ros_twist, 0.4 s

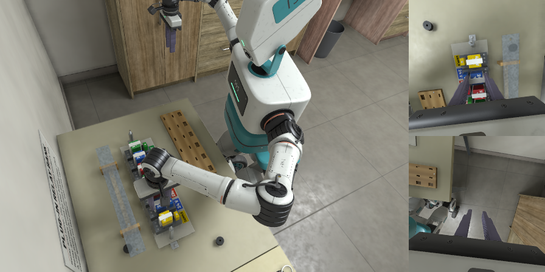R 335 -390 193, 0 0 -100, 25 -97 0, 31. L 466 308 87, 0 0 -100, 96 27 0, 43. Base. Camera 478 678 952, -20 -57 -80, -97 21 10

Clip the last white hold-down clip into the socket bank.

right_twist: {linear: {x: 0.000, y: 0.000, z: 0.000}, angular: {x: 0.00, y: 0.00, z: 0.00}}
right_gripper: {position: 0.031}
left_twist: {linear: {x: 0.000, y: 0.000, z: -0.041}, angular: {x: 0.00, y: 0.00, z: 0.00}}
left_gripper: {position: 0.034}
cmd_vel: {linear: {x: 0.000, y: 0.000}, angular: {z: 0.000}}
